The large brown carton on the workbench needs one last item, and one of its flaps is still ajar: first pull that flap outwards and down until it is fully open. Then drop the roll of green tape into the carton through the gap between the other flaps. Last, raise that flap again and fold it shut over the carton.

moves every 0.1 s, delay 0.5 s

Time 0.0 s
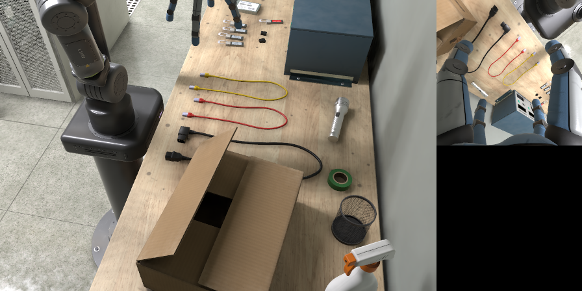C548 R489632470500600500518500598150t500414647i586500647m500586647r414500647e411615455

hold
R500501493500499500500t500506500i494500500m500494500r506500500
R501503482500497500500t500512500i489500500m500489500r511500500
R501506466500494500500t500511500i489500500m500489500r511500500
R502509451500491500500t500509499i490500499m500490499r510500499e498509479
R501511441500489500500t500506500i489500500m500489500r511500500e499512474
R502512435500488500500t500505500i489500500m500489500r511500500e500514471
R502513433500488500500t500505500i495500500m500495500r505500500e502514472
R502514432499488500500t500507500i496500500m500496500r504500500
R501515432499488500500t500503500i499500500m500499500r501500500
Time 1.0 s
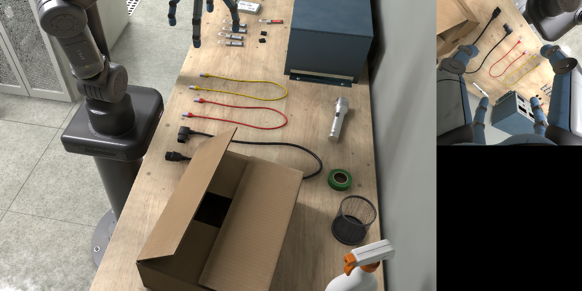C548 R490633465500600500516500599135t500425647i575500647m500576647r425500647e411616453

R501515433499488500500t500506501i484500500m500484500r516500500
R501515433500488500500t500499500i498500500m500498500r502500500e508513480
R502516433500488500500t500502500i497500500m500497500r503500500e510513482
R502518433499488500500i506500500m500506500r494500500e511510487
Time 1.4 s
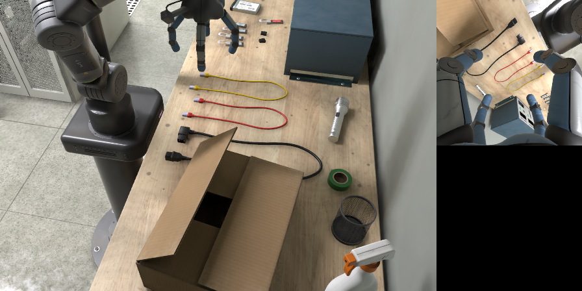C548 R490637445500600501503499600116t500432647i564500647m500564647r436500647e411620444

R502519434499488500500t500502500e513507492
R501521435499488500500e515508492
R500522435499488500500e517513486
R499525438499488500500
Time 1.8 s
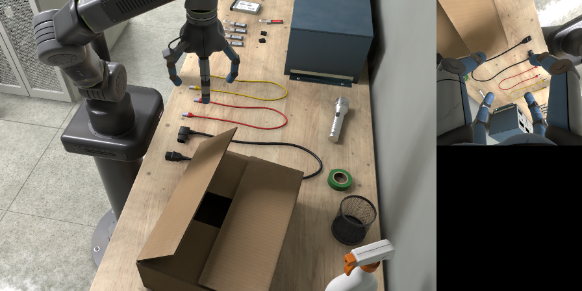C548 R491642422500600501489499599102t500438647i555500647m500555647r445500647e413625436

R499529443499488500500
R499530456499490500500
R500528470499492500500
R500520485
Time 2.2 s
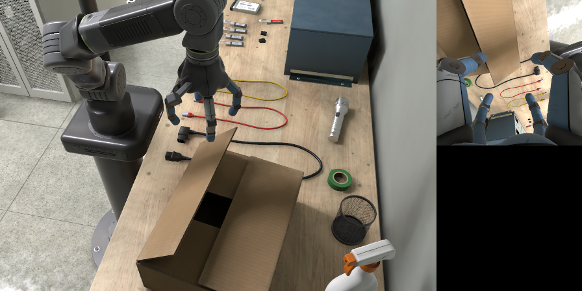C548 R492648400500600501475499597106t500438647i561500647m500561647r439500647e418628432

R500512494
hold
R500501500
hold
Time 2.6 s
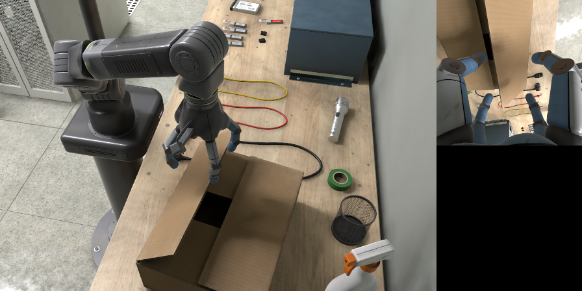C548 R492657381500600500462500593106t500439647i561500647m500561647r439500647e423635425

hold
R497509501
R494519503
R492525503
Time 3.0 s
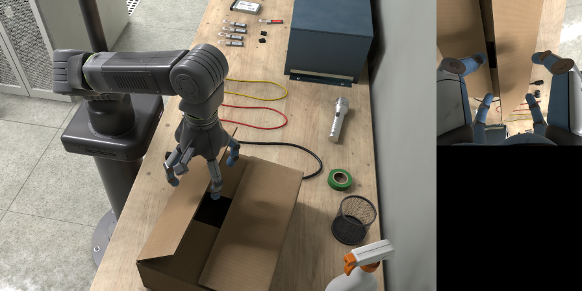C548 R492663377500600500458500591106t500439647i561500647m500561647r439500647e422637423

R491524504
R491515503
R491505504
R490494504e490493506
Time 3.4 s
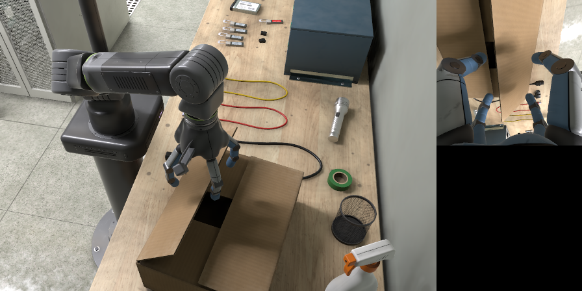C548 R491664377500600499458500591106t500439647i561500647m500561647r439500647e422637423

R487486505
R481480507
R475476510
R467475513
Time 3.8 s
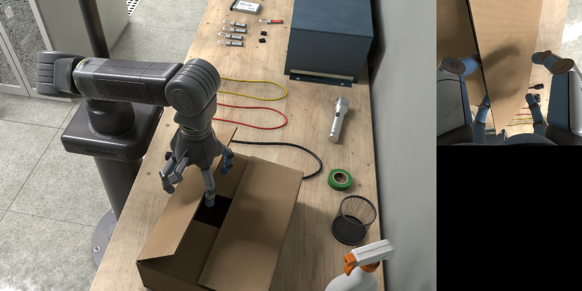C548 R488671378500600499459500591106t500439647i561500647m500561647r439500647e414637422

R460477515
R455482517
R451488518
R450498519
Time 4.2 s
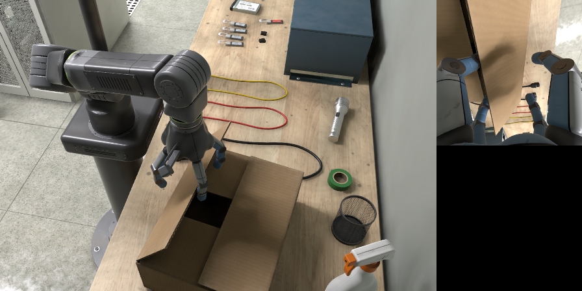C548 R484666380500600499458500591106t500439647i561500647m500561647r439500647e411635424

R451507519
R454517518
R459522516501500500500
R465526513
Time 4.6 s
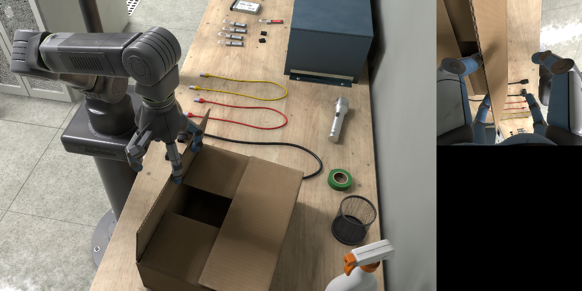C548 R471659385500600499458501591106t500439647i561500647m500561647r439500647e400631430

R472526510
R479523508
R485518506
R492511503
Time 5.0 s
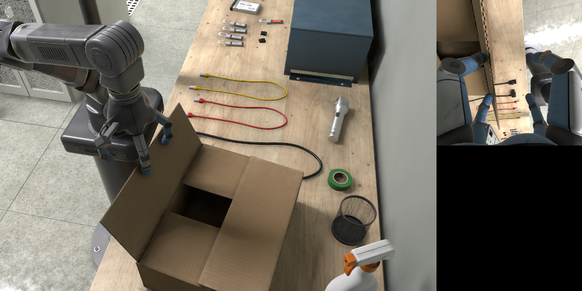C548 R456661390500600499458501591106t500439647i561500647m500561647r439500647e384630438

R496505501
hold
Rr501500500
hold
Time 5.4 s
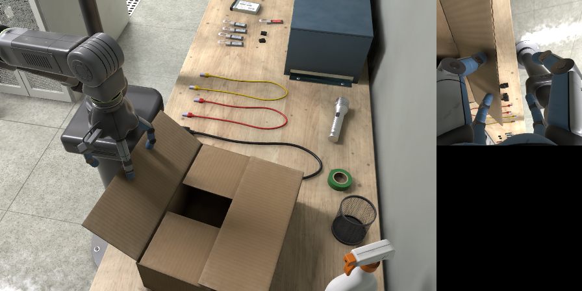C548 R445670394500600500458500591106t500439647i561500647m500561647r439500647e372633442

hold
R508491499499497499500
R517481499497493497500r502501500
R534472500495489495500
R548469503493486493500r501500500
R560473506492484492500
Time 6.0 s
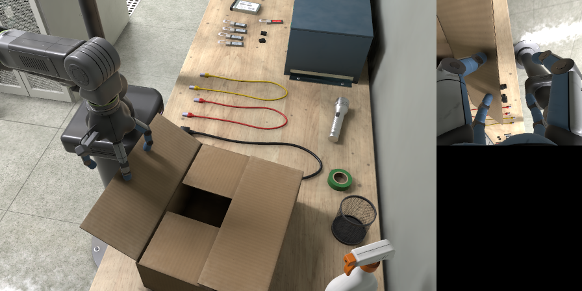C548 R444672395501600500458500591106t500439647i561500647m500561647r438500647e370634443

R566480509491483492500r499500500
R569488511490483492500e531495486
R571494512489483492500
R571499513489484492500
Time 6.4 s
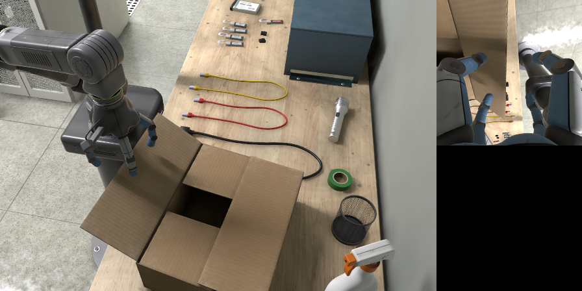C548 R448667394503600498453504588106t500439647i561500647m500561647r439500647e373633442

R571504514489484492500
R571507515489484493500
R570510515488483493500
R570513515488483493500
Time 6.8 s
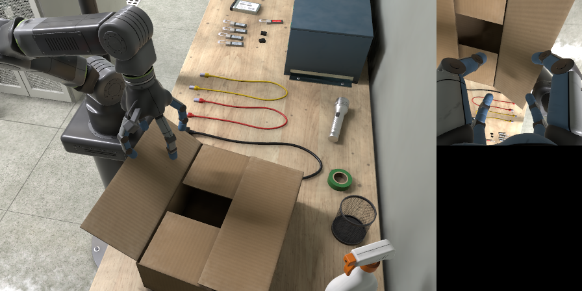C548 R469659397513599490438516577106t500439647i561500647m500561647r439500647e383630438

R569516514487484494500
R569518514486485494500
R568520514486485494500e539502494
R568522513486485495500
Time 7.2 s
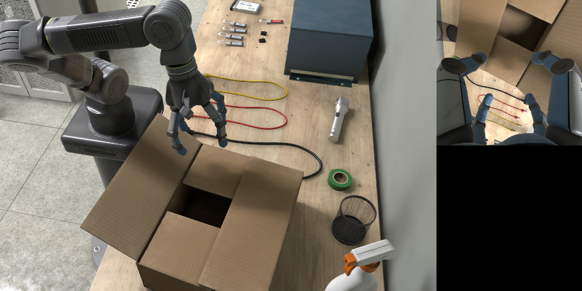C548 R493660401524595481427531562106t500439647i561500647m500561647r439500647e394628435

R567524513486485495500
R567526512485485495500
R566528511484486496500
R565531510484486496500
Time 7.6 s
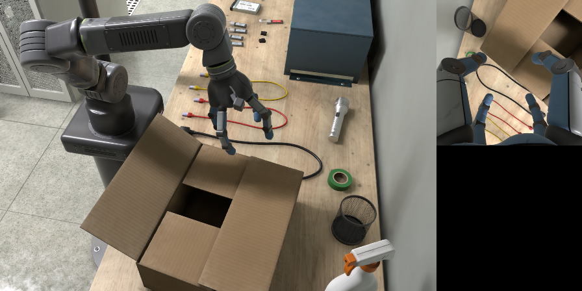C548 R517664406534590473420543542106t500439647i561500647m500561647r439500647e407627433

R564533509484487496500
R563536507483487497500
R561540505483488497500
R557543501483488497500
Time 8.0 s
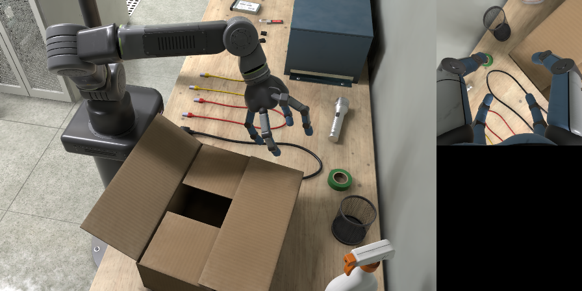C548 R537670410543584467417551523106t500439647i561500647m500561647r439500647e421629431

R550544497484489497500
R538539494486491498500
R525531493490494499500
R512520494494497499500
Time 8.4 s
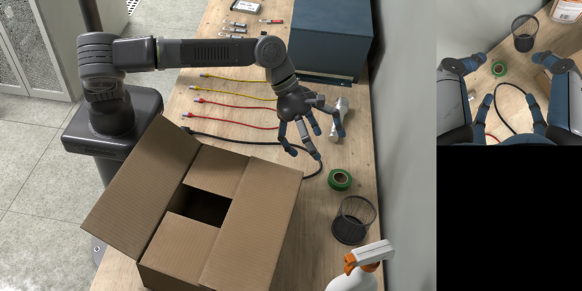C548 R561682413553574459418557497106t500439647i561500647m500561647r439500647e437634431

hold
R501504499
hold
hold
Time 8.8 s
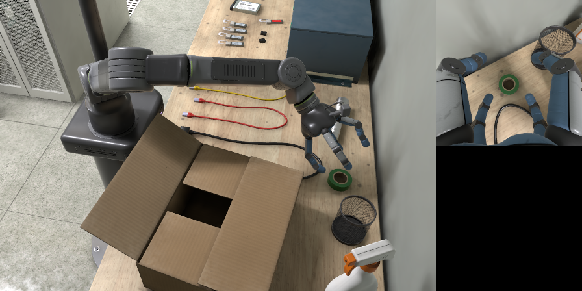C548 R579695414561565454421557476106t500439647i561500647m500561647r439500647e451642431

hold
R503506496
R506512493
R508519492
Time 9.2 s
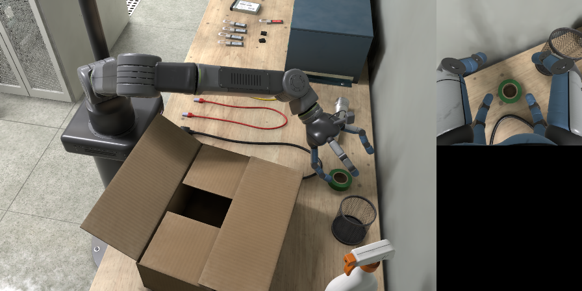C548 R583700412563561452422556470106t500439647i561500647m500561647r439500647e454645431

R508521493
R506518495e508508500
R504513497
R502507498
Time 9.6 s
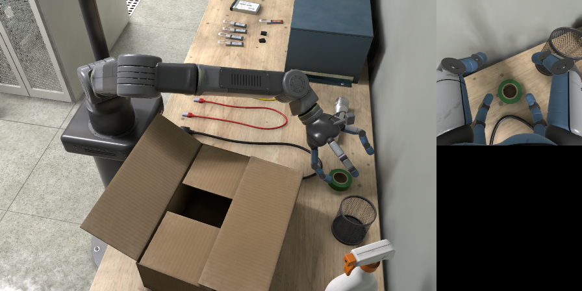C548 R583701412563561452422556471106t500439647i561500647m500561647r439500647e454645431

hold
hold
hold
R499502501t500503500i498500500m500498500r502500500
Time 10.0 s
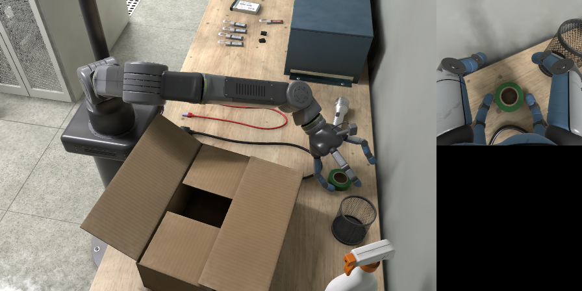C548 R585707409563562452422556471106t500439647i561500647m500561647r439500647e457649430

R499504502t500508500i493500500m500493500r508500500
R498504502t500511500i489500500m500489500r512500500
R498504502t500509500i489500500m500489500r511500500
Rt500503500i495500500m500495500r505500500
Ri499500500m500499500r501500500
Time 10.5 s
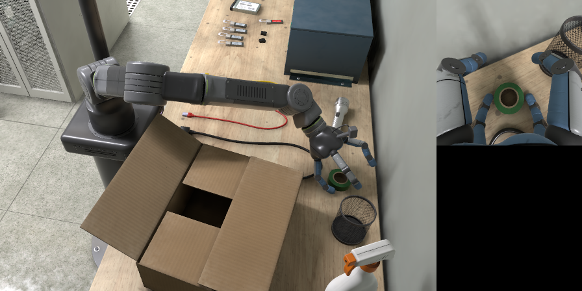C548 R586708409563561452422556471106t500439647i561500647m500561647r439500647e458650430

Rt500505499i493500499m499492499r509501499
R500498500t500513497i482500496m499481496r519501496
R498488502500499501500t500520495i472500492m499470492r530501492
R494475504500498501500t500497500i504500500m497499500r500503500
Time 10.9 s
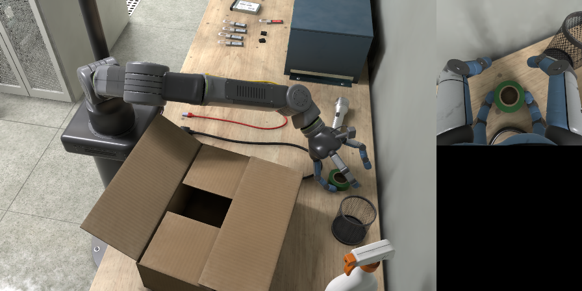C548 R585710410563561452422556471086t500450647i551500647m501552647r449500647e457650430

R488458506500497501500t500490502i514500503m496504501r495504501
R481447505501496501500i517500504m493506502r493509502
R474440503501496502500t500496501m494502501r497506501e466470504
R467440499501495502500m493500500r499506500
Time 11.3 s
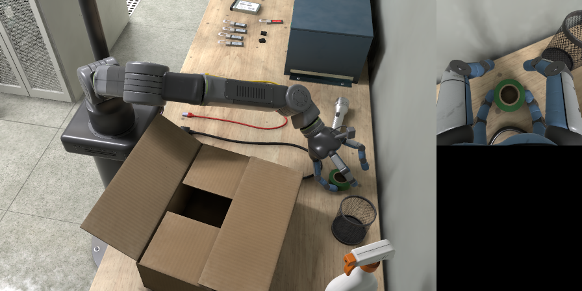C548 R585710410563562452422556471073t500458645i539500645m505547646r454496646e457650430

R460443495501495502500r501504500
R454448489501495502500m495497499r503503499
R449454484501495502500m496495499r505502500
R446460480501495502500m497494499
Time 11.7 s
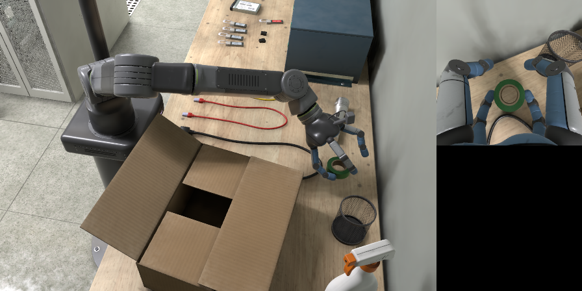C548 R581696412563562454423555468082t500452646i546500646m503550647r450499647e452644430

R443467476501495502500m497494499r507502499
R441472473501496502500m498493499
R439478470501496502500r508502499
R438483468501495502500m498492499r508503499
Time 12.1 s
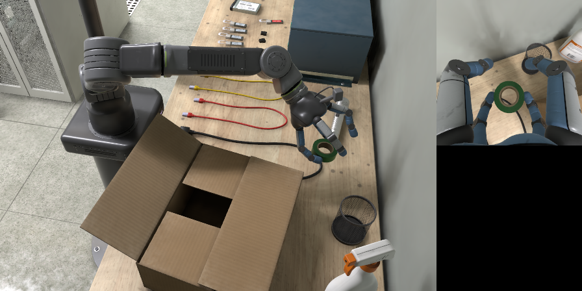C548 R568677409565564459424554464084t500452647i547500646m499552647r447501647e438635430

R437489466501495502500r509503499
R438493465501495501500m497492499
R438498465501495501500m496491499r509503499
R439503464501495501500
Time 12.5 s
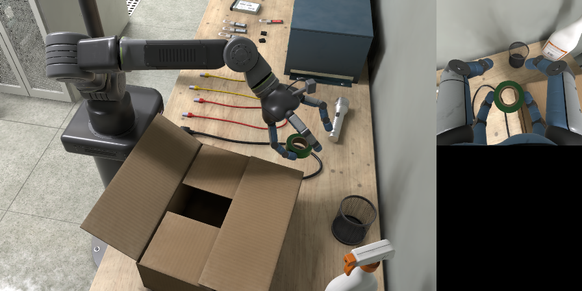C548 R549666402565566463425553461083t500452647i547500646m499551647r448500647e419631429

R439509464501495502500m496491500r509504499
R441514464501496502500
R445521466501496502500m495491499r509505499
R452527470501496501500r509506499
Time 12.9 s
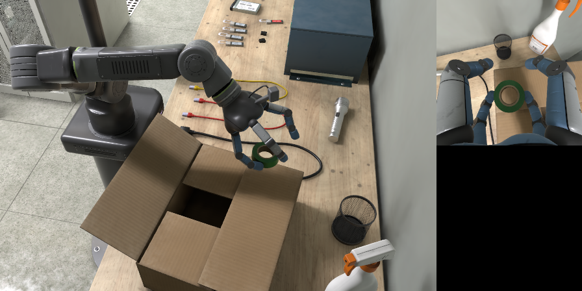C548 R528662391566567467426552457082t500452647i547500646m501550646r450499646e399636425

R465529478501496501500m494490499
R479527486r510506499
R491518494r510507499
hold
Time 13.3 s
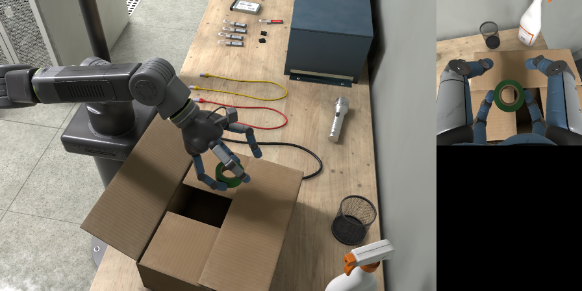C548 R508665379567568471428551453081t500452647i547500646m501549647r451498646e383646422

Rm493490498
Rr511507499
R500500500r511508499
hold
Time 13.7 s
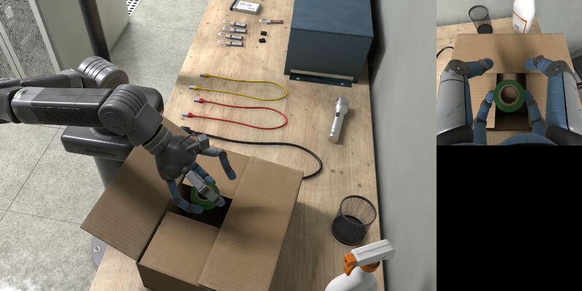C548 R497674372568569475430551451081t500452647i547500646m501549647r451498647e373655421

Rt500494500i506500500m492496499r505508499
Rt500489500i512500500m492503499r498508499
Rt500484500i517500500m492510500r490508500
Rt500485500i516500500m493514500r486506500
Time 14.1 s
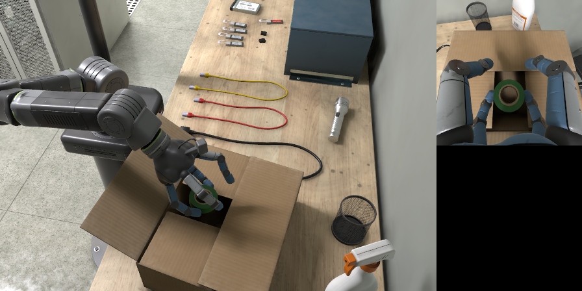C548 R496676371567569475429551451081t500452647i547500646m501549647r451499647e372656421

Rm496514500r486504500
Rm501510500r490498500
Rm506504500r495494500
Rm506501500r499494500
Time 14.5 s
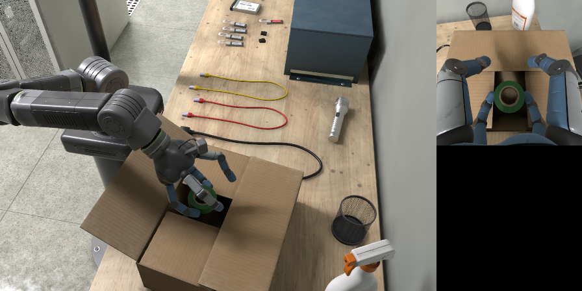C548 R496676371567569475429551451093t500444647i555500647m498554647r447502647e372656421

hold
Rm502500500
hold
hold
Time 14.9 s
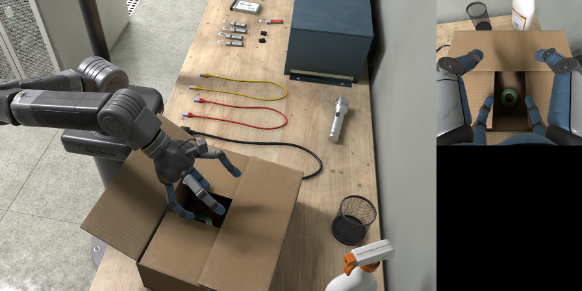C548 R496676371567569475429551451120t500432647i568500647m494568647r432505647e372656421

R492493503
R484485506
R471473511
R462466514
R453463517
R448464518500500501500
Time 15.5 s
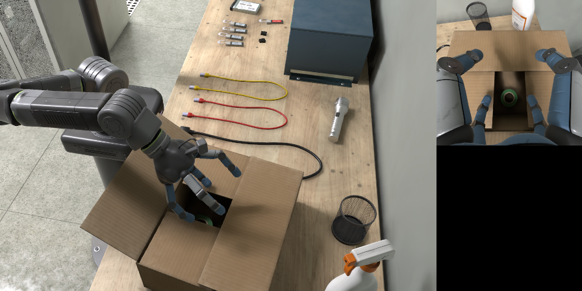C548 R496676371567569475429551451120t500432647i568500647m500568647r432501647e372656421

R445468520
R443472521
R441480522501499501500
R440489522e467514534
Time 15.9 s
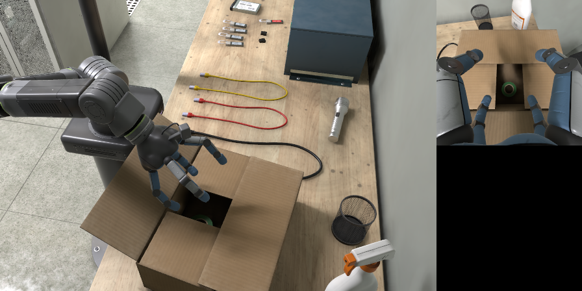C548 R487667375567569475429551451120t500432647i568500647m500568647r432501647e367656425

R444502520e467513539
R452514518e469511543
R467525512e476507540
R483531507e484501533
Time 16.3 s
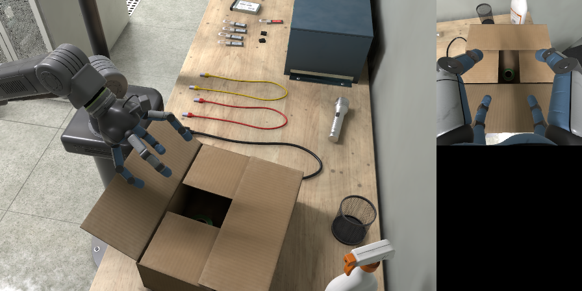C548 R468656381567570474429550451120t500432647i568500647m500568647r432501647e357657433

R503532499e495492520
R518529494
R526521491
R525513492500500501500
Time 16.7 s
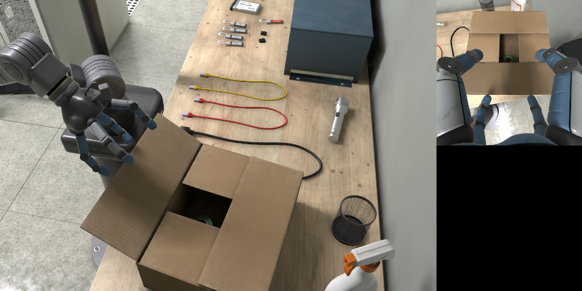C548 R452656387567570475429550451120t500432647i568500647m500568647r432501647e346661446

R517506494
hold
R503500499
hold
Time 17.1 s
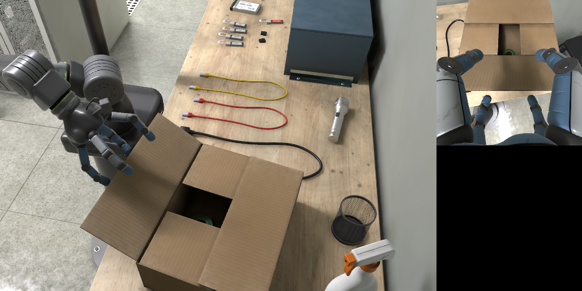C548 R451667388567570475429550451120t500432647i568500647m500568647r432501647e342661454

hold
hold
R501497499
R503494498
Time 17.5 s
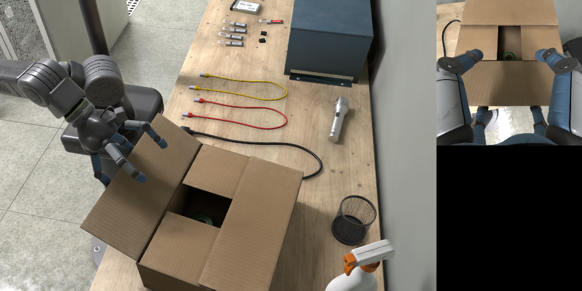C548 R456670386566571475429550451120t500432647i568500647m500568647r432501647e345658451

R505490498
R506486498
R508480497
R512475495
R519471492
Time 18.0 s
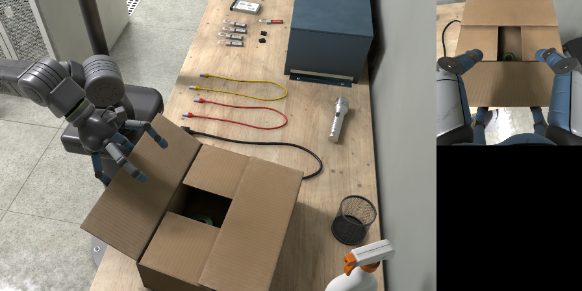C548 R457669386566571475429550451120t500432647i568500647m500568647r432501647e345658450

R527469490
R536470487
R543474484
R549483481
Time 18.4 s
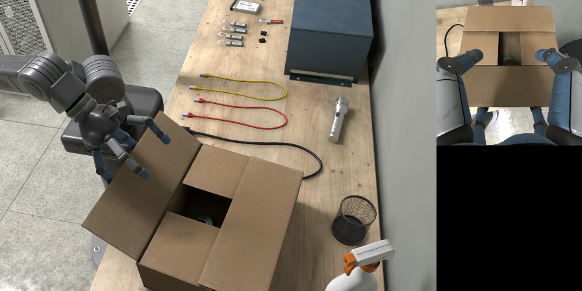C548 R459664385566571475429550451120t500432647i568500647m500568647r432501647e347655449

R553492480
R554503480
R553511481
R548521482
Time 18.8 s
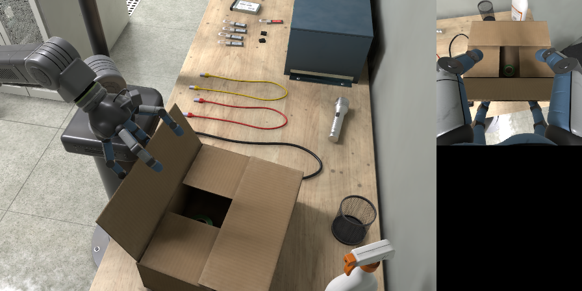C548 R468654381566571476428550451120t500432647i568500647m500568647r432501647e355648443

R544528484e529497483
R537534486
R531536488
R523535491
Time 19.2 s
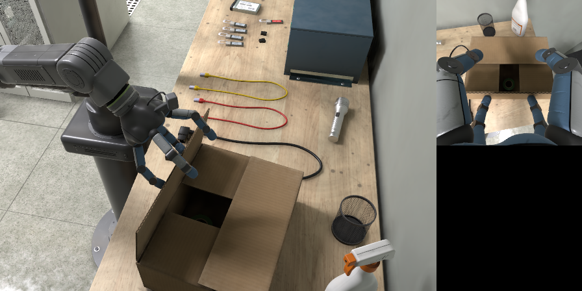C548 R485652375566571476428550451120t500432647i568500647m500568647r432501647e369642435

R516532494
R510525496
R506519498
R504513498
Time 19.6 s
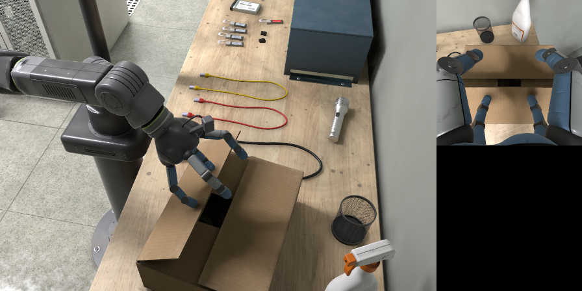C548 R500661370566571476428550451120t500432647i568500647m500568647r432501647e380640428

R502510499
R501508499
R501507500
R501506500
